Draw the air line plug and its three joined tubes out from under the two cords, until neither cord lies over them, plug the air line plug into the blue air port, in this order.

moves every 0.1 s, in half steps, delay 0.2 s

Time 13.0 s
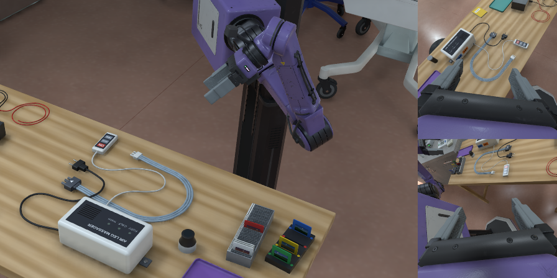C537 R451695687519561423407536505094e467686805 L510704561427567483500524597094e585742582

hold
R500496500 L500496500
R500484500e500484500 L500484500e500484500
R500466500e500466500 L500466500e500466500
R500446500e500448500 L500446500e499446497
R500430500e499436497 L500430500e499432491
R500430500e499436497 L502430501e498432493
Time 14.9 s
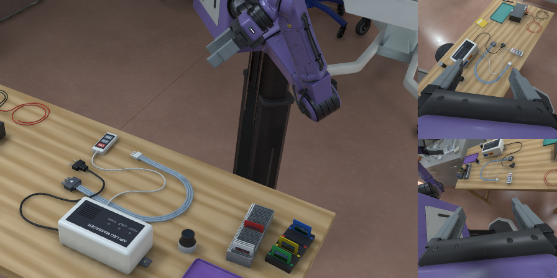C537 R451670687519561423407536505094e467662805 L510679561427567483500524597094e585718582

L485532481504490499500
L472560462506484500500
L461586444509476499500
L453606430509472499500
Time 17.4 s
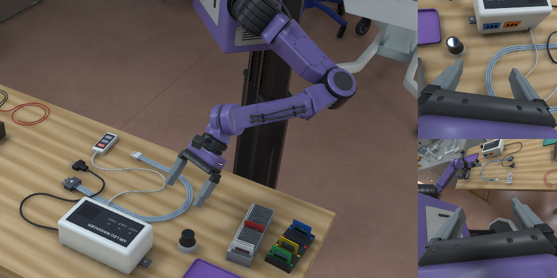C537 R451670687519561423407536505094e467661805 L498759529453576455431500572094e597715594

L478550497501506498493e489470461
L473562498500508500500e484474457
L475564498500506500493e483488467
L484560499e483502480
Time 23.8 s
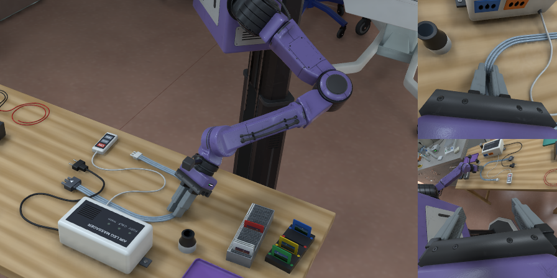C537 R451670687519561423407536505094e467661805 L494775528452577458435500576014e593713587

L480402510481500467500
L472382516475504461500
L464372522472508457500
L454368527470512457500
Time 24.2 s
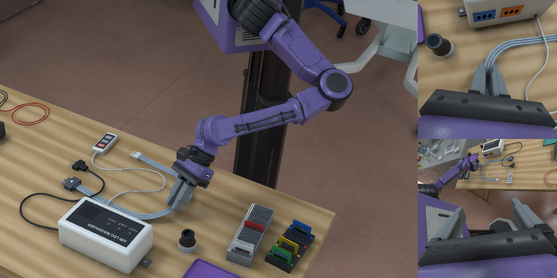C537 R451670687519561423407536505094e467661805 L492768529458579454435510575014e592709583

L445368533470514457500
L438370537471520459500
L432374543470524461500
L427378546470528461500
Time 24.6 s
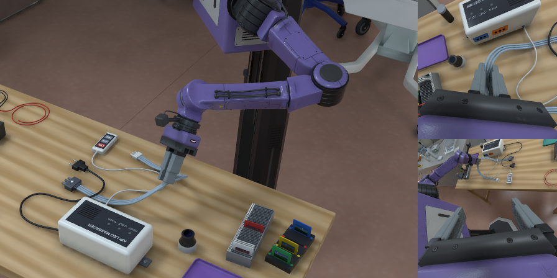C537 R451670687519561423407536505094e467661805 L487749532473578444443534575014e585698572

L424382547469530465500
L424390547472534470500
L424398547474540475500
L425404543475544479500
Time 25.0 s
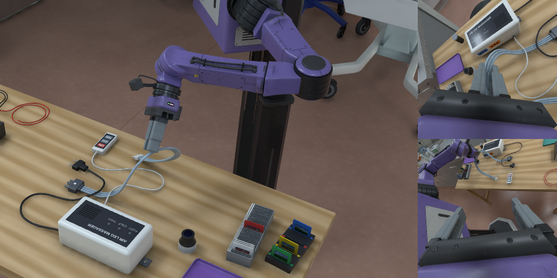C537 R451670687519561423407536505094e467661805 L476731538480574435462555574013e570688562

L428408542476546482500
L432412537478548485504
L437416533481548488500
L446422525482548490500
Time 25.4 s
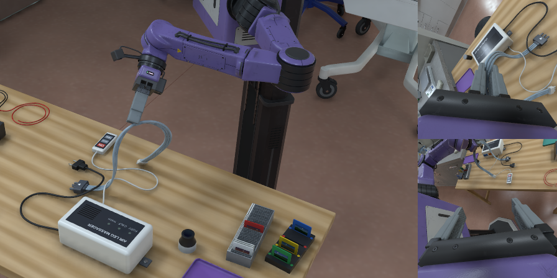C537 R451670687519561423407536505094e467661805 L465716545474567431485568572013e559682559

L454428521483548493500
L466442514487540496500
L475454511490532497504
L486472506
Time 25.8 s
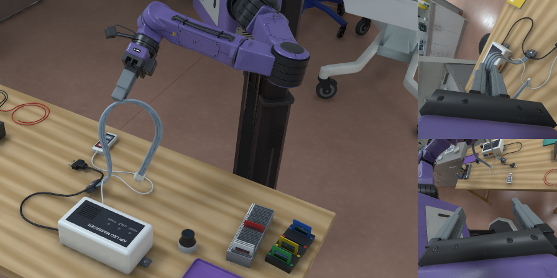C537 R451670687519561423407536505094e467661805 L456704550461563432507575566012e556679558

L492486504496510499500
L497494501497504501504
hold
hold
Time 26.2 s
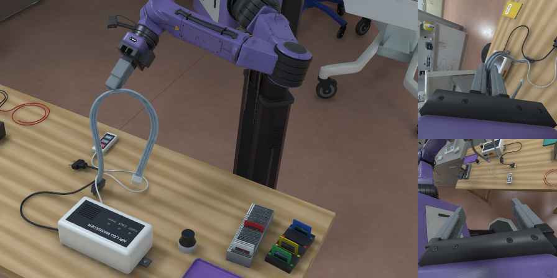C537 R451670687519561423407536505094e467661805 L453698551453560436516578561011e557679558

hold
hold
hold
hold
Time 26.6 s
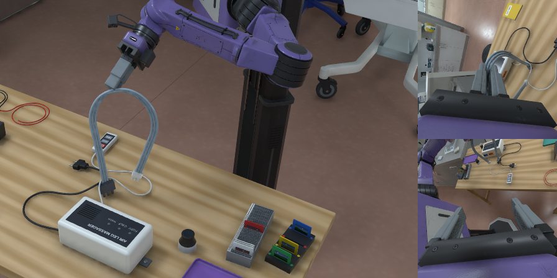C537 R451670687519561423407536505094e467661805 L453698551452560436516578560011e557679558

hold
hold
hold
hold
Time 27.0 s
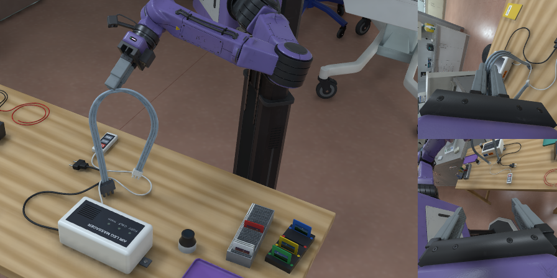C537 R451670687519561423407536505094e467661805 L453698551452560435516578560011e557679558

hold
hold
hold
hold
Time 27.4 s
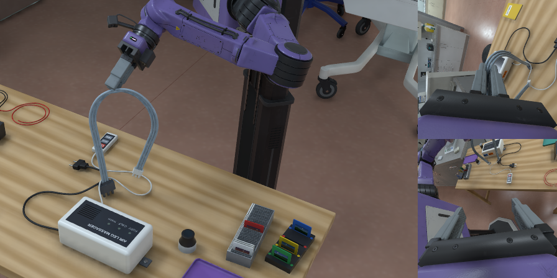C537 R451670687519561423407536505094e467661805 L453698551452560435516578560011e557679558

hold
hold
hold
hold
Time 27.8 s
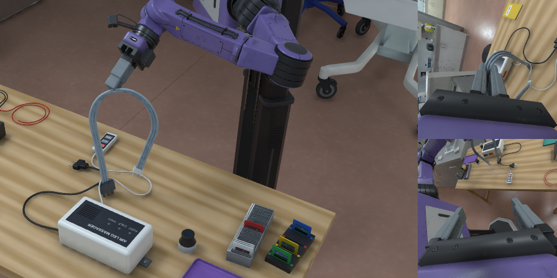C537 R451670687519561423407536505094e467661805 L453698551452560435516578560011e557679558

hold
hold
hold
hold
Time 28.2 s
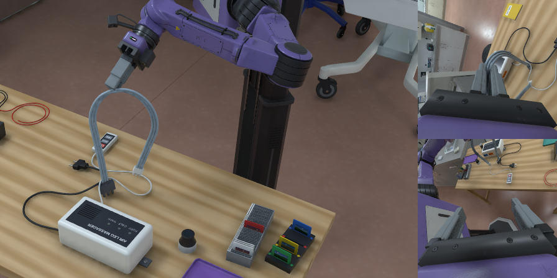C537 R451670687519561423407536505094e467661805 L453698551452560435516578560011e557679558

hold
hold
hold
hold
hold
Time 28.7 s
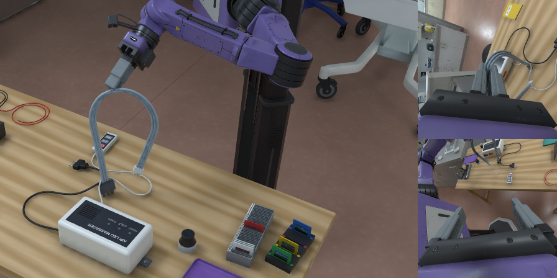C537 R451670687519561423407536505094e467661805 L453698551452560435516578560011e557679558

hold
hold
hold
hold
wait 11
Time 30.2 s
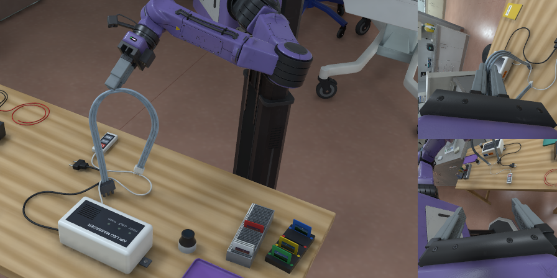C537 R451670687519561423407536505094e467661805 L453698551452560435516578560010e557679558

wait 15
L516498490
L534500477
L566500458
L590500442500498500500
L592502435503488499500
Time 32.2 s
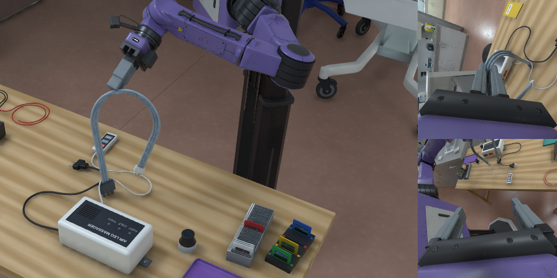C537 R451670687519561423407536505094e467661805 L455698549452560436516578560010e559680559

L583504438505474497500
L564506445508462496500
L549506451508452494504
L542508454508448494500
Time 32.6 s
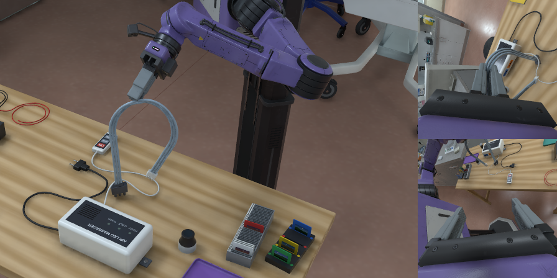C537 R452670687519561423407536505094e467661805 L469698540457561434512577562010e571689562

L540508458508446494500
L542510465509446497500
L544510472509446497500
L545514483511446499500
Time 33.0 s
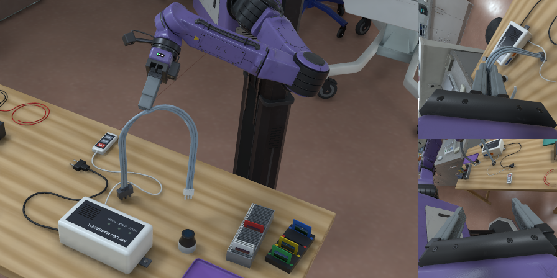C537 R451670687519561423407536505094e467661805 L475700533476565428498574567010e569687562

L545514491512446502500
L546516500515446505500
L546518506517448507500
L551518512517448507500
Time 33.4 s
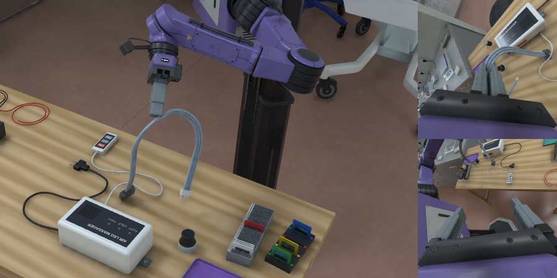C537 R451670687519561423407536505094e467661805 L482702530497569428479570568010e565684560

L551520516516448509504
L553522519516448509500
L552522523516450509500
L546520521515456507500
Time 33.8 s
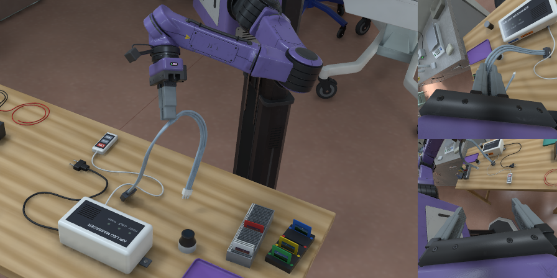C537 R451670687519561423407536505094e467661805 L489704531512575435458563565009e564683560

L540518519513462506500
L533516517511468504500
L537516516507468504500
L552524523503466503500
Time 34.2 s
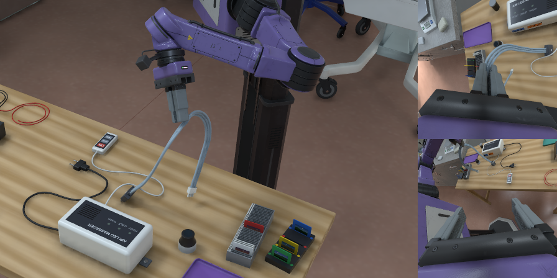C537 R451670687519561423407536505094e467661805 L496707534523580445442557558009e565682560

L575536528493462502500
L600550536481462500500e569476532
L616562539475462498500e583472541
L623576541477462499500e585474548
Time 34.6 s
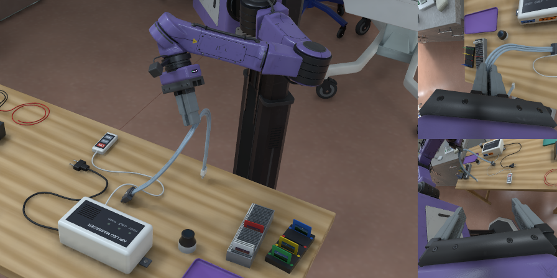C537 R451670687519561423407536505094e467661805 L502711537530581450433555550009e569679562

L621590541487462500500e585490550
L613604540503460505500e578510552
L602614536515460513500e581536557
L590618533522464522500
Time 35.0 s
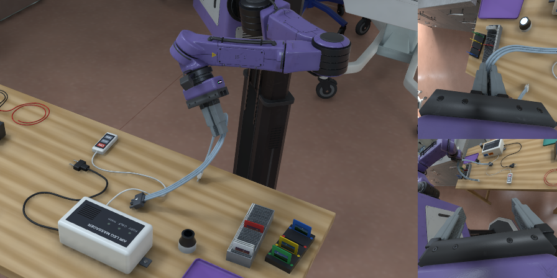C537 R451670687519561423407536505094e467661805 L522723543541575448425560527009e582676568

L577616529524474529500
L566612525523484539500
L554608521521494546500
L544604520519498552500e582588646
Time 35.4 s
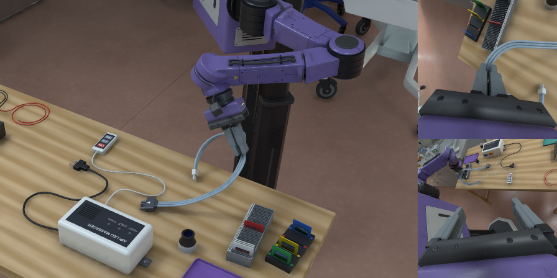C537 R451670687519561423407536505094e467661805 L536740547541583464415550518009e594682577

L537596516515504551500e571534634
L530582512504506547500e554432595
L525568508492506544500e531348554
L519556506480506542504e505306523
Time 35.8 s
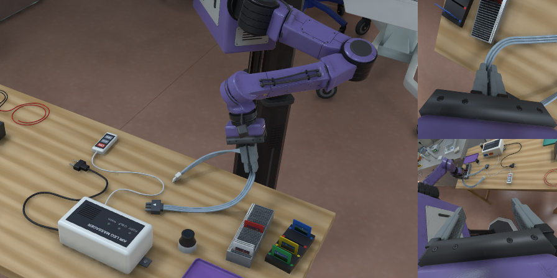C537 R451670687519561423407536505094e467661805 L543755550520594473406526521009e607694596

L515550507472508543500e483318507
L512546510467508544500e476360503
L511542512465510544500e480410504
L510540514466510540500e490456505
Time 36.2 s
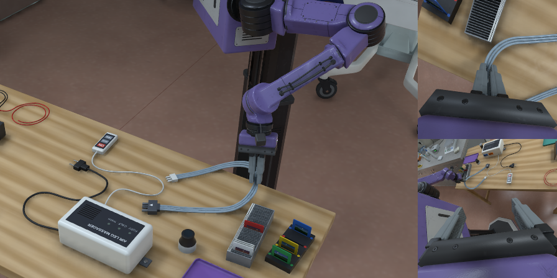C537 R451670687519561423407536505094e467661805 L546764550502594465403511522009e610671602

L508538515469512538500e499488508
L507532513475510532500e504508508
L505524512482508524500e506516508
L501516509489506515500e506512506
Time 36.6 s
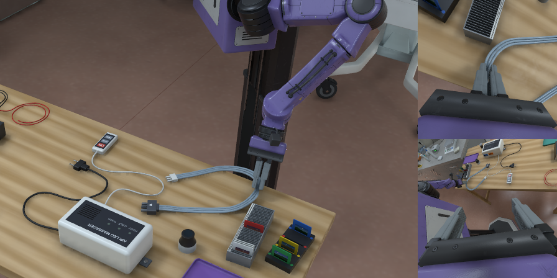C537 R451670687519561423407536505094e467661805 L548771551480583447404493526009e608661603

hold
hold
hold
hold
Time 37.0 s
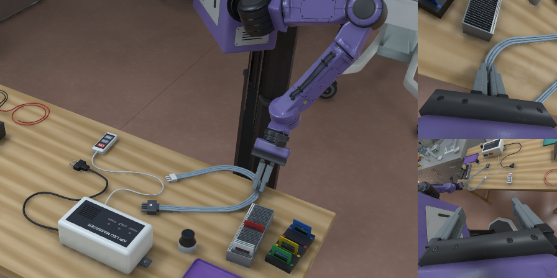C537 R451670687519561423407536505094e467661805 L549773552471577443405487530009e609663604

hold
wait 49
L500500500500500500537
hold
hold
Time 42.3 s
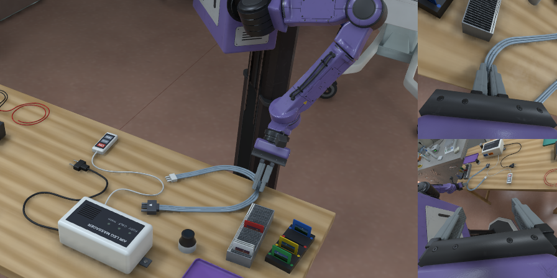C537 R451670687519561423407536505094e467661805 L549773552471577443406487530009e609663604

hold
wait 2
L498494499499500502503
L494480498503502505500e490474497
L485458493506506508506e476444490
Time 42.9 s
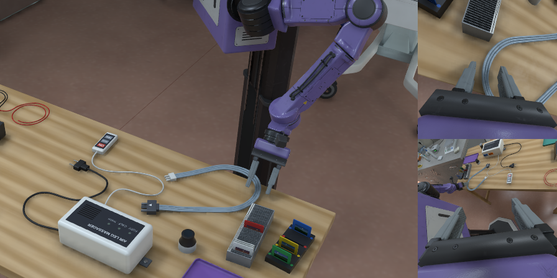C537 R451670687519561423407536505094e467661805 L549773552471577443406487530046e609663604

L471430487508510513500e449402475
L451418482510520514503e429386465
L429430480507534511500e435412460
L409456475501548503503
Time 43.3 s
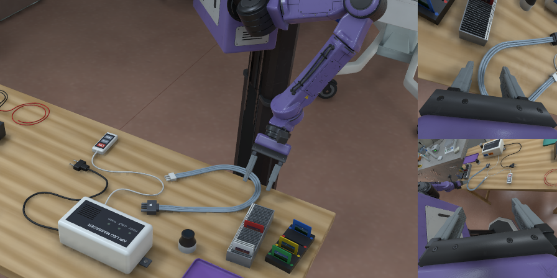C537 R451670687519561423407536505094e467661805 L547767551466577446407482532058e606656603

L388480469494560498500
L375496465489568496504
L365502462487572496500
L362506460485574495503
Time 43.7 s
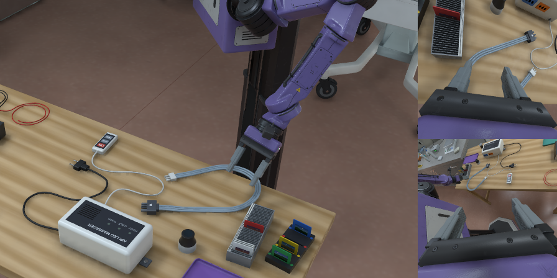C537 R451670687519561423407536505094e467661805 L533760547453577456418480553065e597646596

L361506462485574493500
L361506462483572493503
L363508463483572493500
L365508463485572495503e455574431
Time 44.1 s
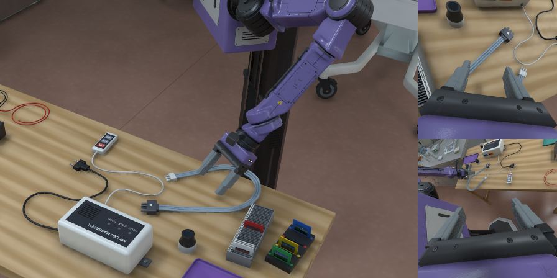C537 R451670687519561423407536505094e467661805 L513761542441576471443487581071e591652583

L370508465485568495500e453588435
L382506467487562496500e455586444
L406504472489550496500
L431502480490538497500
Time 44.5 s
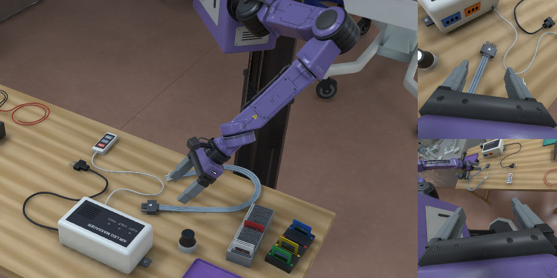C537 R451670687519561423407536505094e467661805 L493762536436576489476495597074e584662572

L459500489
hold
hold
L498500499
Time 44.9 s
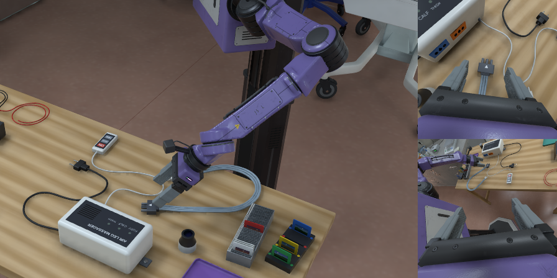C537 R451670687519561423407536505094e467661805 L482763533436577498496499600074e578671566

L498500499500500500500
hold
hold
L497518501500500500488
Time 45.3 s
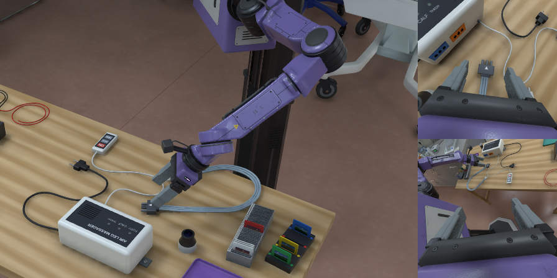C537 R451670687519561423407536505094e467661805 L481763533436577498497500600074e577672566

L495536503500498500484
L495552503
L493556502
L496554501
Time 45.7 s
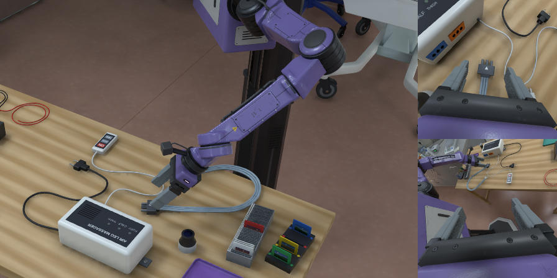C537 R451670687519561423407536505094e467661805 L481765533436577498497500600073e576673565

L496548501
L499534502
L500520500
L500508500
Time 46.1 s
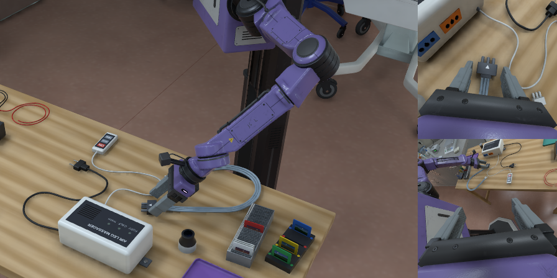C537 R451670687519561423407536505094e467661805 L480774533436577498496500600058e573677563

L501504498500500500460
L500500500500500500460
L500500500500500500460
L500500500500500500490
